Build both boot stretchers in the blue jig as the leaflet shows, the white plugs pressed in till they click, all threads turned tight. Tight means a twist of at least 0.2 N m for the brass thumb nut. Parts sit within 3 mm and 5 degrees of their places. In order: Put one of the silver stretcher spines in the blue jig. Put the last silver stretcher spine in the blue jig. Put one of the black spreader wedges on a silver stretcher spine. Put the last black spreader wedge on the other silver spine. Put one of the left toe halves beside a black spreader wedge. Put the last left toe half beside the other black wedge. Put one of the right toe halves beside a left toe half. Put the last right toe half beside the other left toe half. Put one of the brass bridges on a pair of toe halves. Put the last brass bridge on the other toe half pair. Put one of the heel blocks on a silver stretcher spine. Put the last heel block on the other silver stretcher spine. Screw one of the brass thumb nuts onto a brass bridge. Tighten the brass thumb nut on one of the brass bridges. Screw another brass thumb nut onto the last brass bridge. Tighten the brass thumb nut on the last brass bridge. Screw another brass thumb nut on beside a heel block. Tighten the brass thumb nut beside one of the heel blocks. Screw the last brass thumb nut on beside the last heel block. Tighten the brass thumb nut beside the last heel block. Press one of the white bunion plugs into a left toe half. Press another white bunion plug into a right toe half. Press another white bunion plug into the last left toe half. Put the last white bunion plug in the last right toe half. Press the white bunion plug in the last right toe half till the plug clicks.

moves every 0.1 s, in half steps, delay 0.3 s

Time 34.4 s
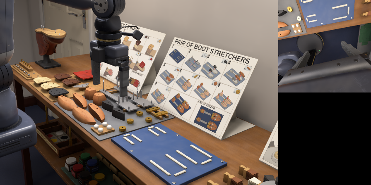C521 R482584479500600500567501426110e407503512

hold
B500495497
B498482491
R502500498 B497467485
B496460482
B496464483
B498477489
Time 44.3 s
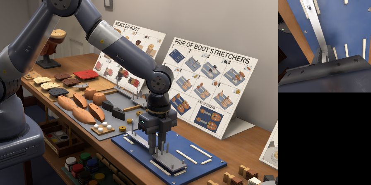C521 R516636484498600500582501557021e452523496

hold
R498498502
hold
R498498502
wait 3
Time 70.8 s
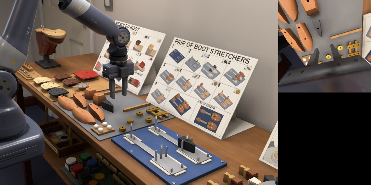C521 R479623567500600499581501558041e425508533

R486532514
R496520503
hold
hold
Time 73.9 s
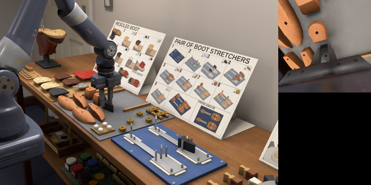C521 R469638578499600500581501558024e429514542

R555482414
R556482410
R558482409
R556484410
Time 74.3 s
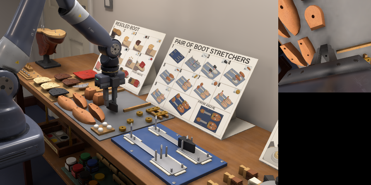C521 R477634567499600500581501558024e431511534

R554484412
R556484408
R554482408
R550482409
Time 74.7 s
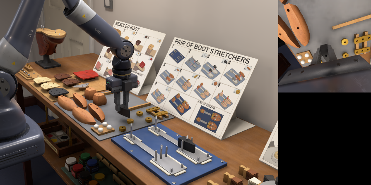C521 R489631547499600500581501558024e435511525

R547482407
R545484403
R542484402
R539484402
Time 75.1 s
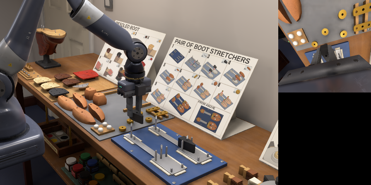C521 R500627527499600500581501558024e439512516

R534482401
R530484400
R528486402
R525488409
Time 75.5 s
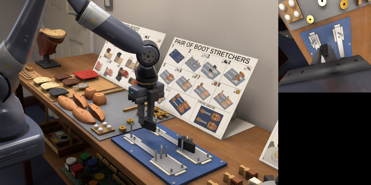C521 R510623503499600501581500558024e442514506

R519496432
R511504458
R505504481
hold
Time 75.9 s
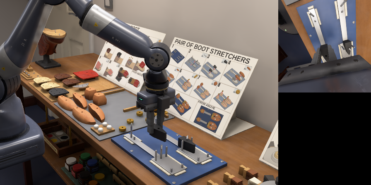C521 R516622485499600501581500558024e446517498

hold
hold
hold
hold
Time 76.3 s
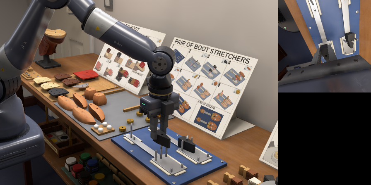C521 R517622482499600500581501558024e446518497

R498500502
hold
R498498502
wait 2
R498504500
R498508500
R498510500
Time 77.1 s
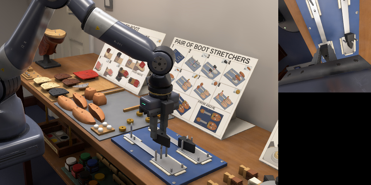C521 R516622482499600500581501558024e446518497

R498508500
R500510500
R500510500498500500500
R498510500
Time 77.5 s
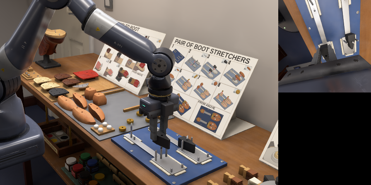C521 R516624483499600500581501558024e447519497

R498508500
R500506500
hold
R498500500
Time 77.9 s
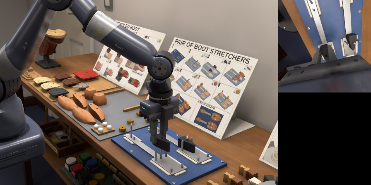C521 R516626483499600499581501558024e448519497

hold
hold
R500498502
R500500500
R498500498
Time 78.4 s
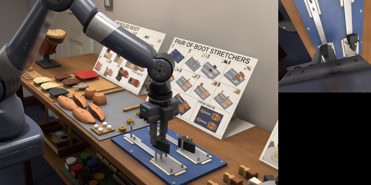C521 R516627483499600499581501558024e449520497

hold
R498498500
hold
hold
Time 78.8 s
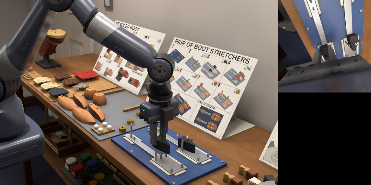C521 R516627482499600499581501558024e449520497

R500504500
R500510500
R498518500
R498522500
R500524500
R498524500
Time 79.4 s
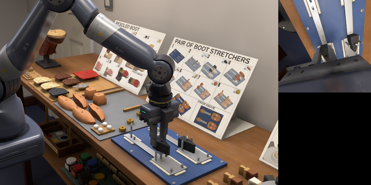C521 R516630483499600499581501558024e450521497

R498520500
R498512500
R500506500
hold
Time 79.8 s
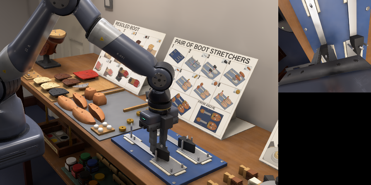C521 R516635483499600499581501558024e452523496

hold
R498500500500500500510
hold
hold
hold
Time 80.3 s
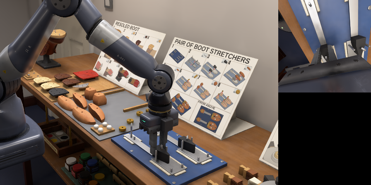C521 R517636483499600500581501558024e452523496

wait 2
R498482500
R498464502
R492444512
R485434521500504500515
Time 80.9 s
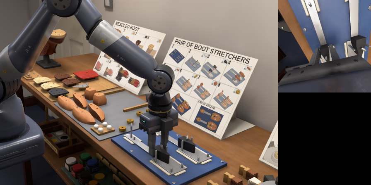C521 R516635483499600499581501558034e452523496

R478450526500524500500
R477476530500546500500
R472492539500558500500
R465498548502564500500
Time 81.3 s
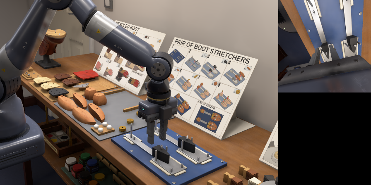C521 R514623486499600499585501552045e445517499

R462500553502568500500
R459500558500568500500
R457500558500568500500
R459500558500570500500
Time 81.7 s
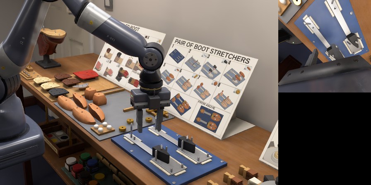C521 R508622495499600500599501514049e440513504

R459500558500570500500
R459500559502570500500
R457500558502568500500
R459500558500568500500
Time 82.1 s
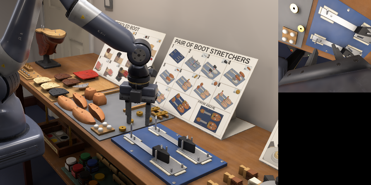C521 R499622507499600500593501464049e433509509

R459500558500570500500
R459500558502570500500
R459498558502568500500
R459500558500568502500
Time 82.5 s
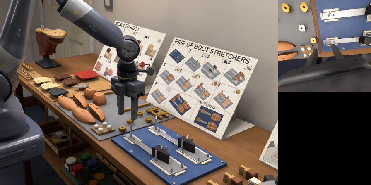C521 R491622520500600500563500423049e427506514

R459500558500570502500
R459500558502568500500
R457500558502568500500
R459500556500568500500
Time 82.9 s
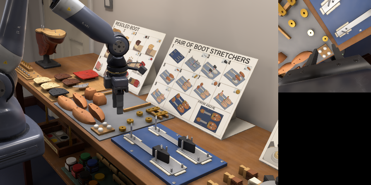C521 R481622534499600500511500401049e422504518

R459500558500570500500
R461500555502568500500
R465500548502568500500
R472504539502566502500
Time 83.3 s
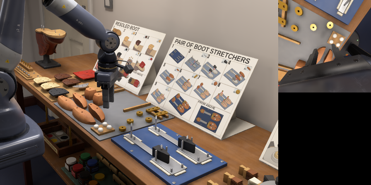C521 R472623547500600499460499408049e418503522

R474518537500552502500
R475532535500534500500
R482538525500518500500
R492536512
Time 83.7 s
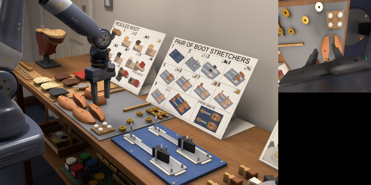C521 R465624556499600500424499435049e416503525

R498522502
R500506500502500500500
hold
R500498498
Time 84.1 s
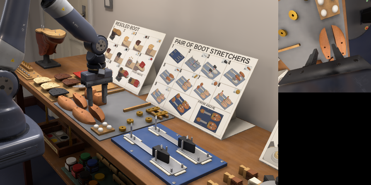C521 R462631560499600499419499442049e420506530

hold
hold
R500500498
R502500498
hold
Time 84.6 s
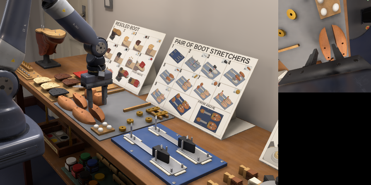C521 R463631560500600500419500442049e420506529

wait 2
R498508498
R498520498
R500530498
R500536498
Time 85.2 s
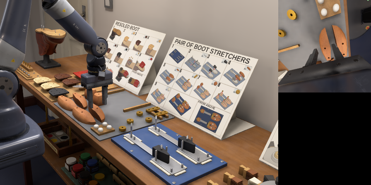C521 R462633560500600500419500442049e421506530

R500532498
R500524500
R500512500
hold
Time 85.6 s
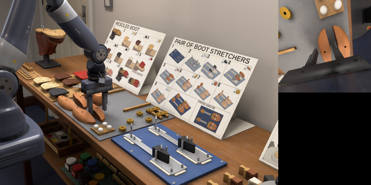C521 R463639560500600500419500442049e425509533

hold
R498500498500500500460
R498500498500500500460
R500498498500500500460
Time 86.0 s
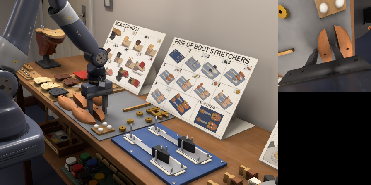C521 R463641560500600500419500442049e427509534

R500498498500500500460
hold
R500500500
hold
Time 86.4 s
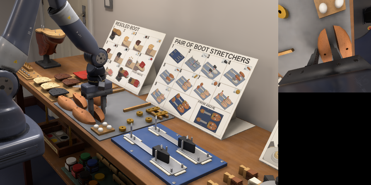C521 R462641560500600500419500442039e426509534

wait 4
R500482498
R505466493
R526458473
R550462449
R568472432
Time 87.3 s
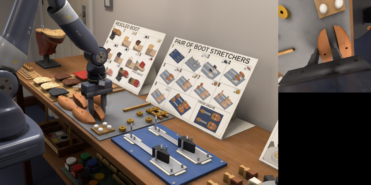C521 R463637559500600500419500442039e424508532

R577482424
R580488422
R579488424
R581488424
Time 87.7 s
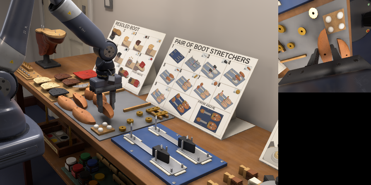C521 R476631546499600501419500442039e427507524

R581488426
R581488428
R581488428
R584488429
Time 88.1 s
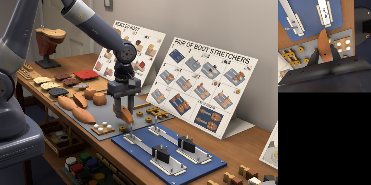C521 R496629528499600501419500442039e435510518

R586486431
R586486433
R588486433
R589488437
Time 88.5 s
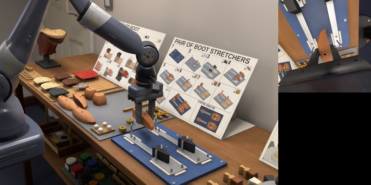C521 R512626515499600501419500442039e445516511

R589488439
R591488438
R589488441
R588494443
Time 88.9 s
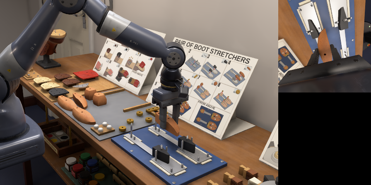C521 R531624501499600501419500442039e456526505

R579504448
R547520468
R516528487
R502518500
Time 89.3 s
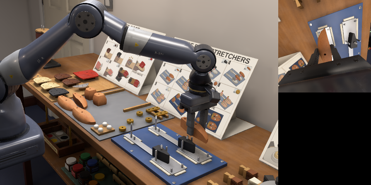C521 R551624487499600501419499442039e469543499

hold
hold
hold
hold
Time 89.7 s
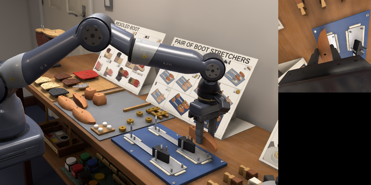C521 R552628487499600500419500442039e471547498

hold
R496496503
hold
R496498501
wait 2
R498502500
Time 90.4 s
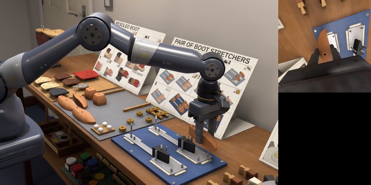C521 R552628487499600500419500442039e471546498

R498506500
R496508501500498500500
R498506500
R498504500
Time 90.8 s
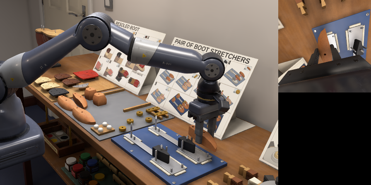C521 R552628487499600500419500442039e471547498

R498502500
R498500500
hold
hold
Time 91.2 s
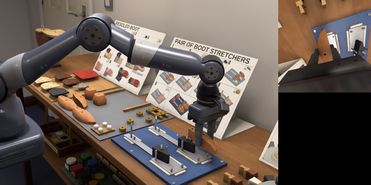C521 R552630487499600501419500441039e471547498

hold
R498506500
R498514500
R498520500
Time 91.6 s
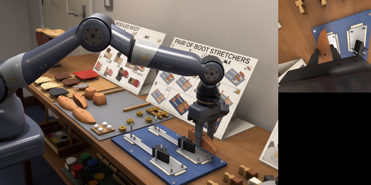C521 R552630487499600500419500441039e471547498

R498520500
R498520500
R498516500
R498514500
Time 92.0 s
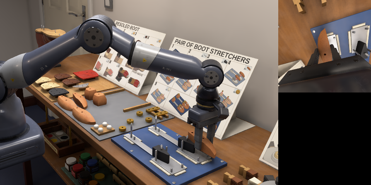C521 R552634487499600500419500441039e472549498

R498512500
hold
hold
hold
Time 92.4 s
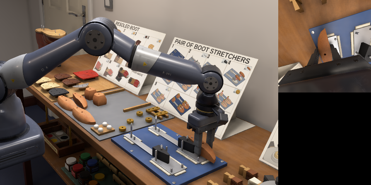C521 R552638487499600500419500441039e473550498

R498498498500500500510
hold
hold
hold
hold
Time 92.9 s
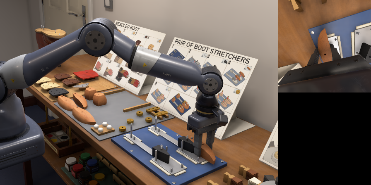C521 R552638487499600500419500441048e473550498

hold
R498484500
R498466500
R496450503
R491438506
R473432523
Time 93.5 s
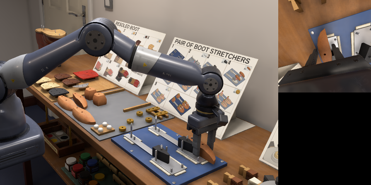C521 R552636487499600500419500441049e472549498

R452434542
R433454560
R424482567
R419496572
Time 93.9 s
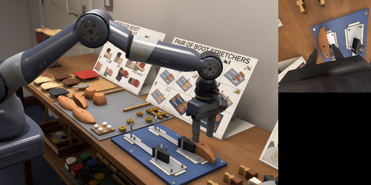C521 R548623490499600500419500441049e466538501

R419502574
R419504574
R419504572
R420504570
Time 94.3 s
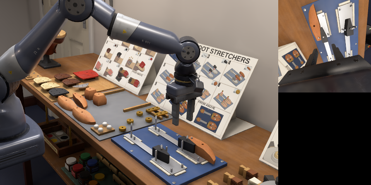C521 R532620505500600500419500441049e454523508

R421504572
R419504574
R421504572500502500500
R421504572
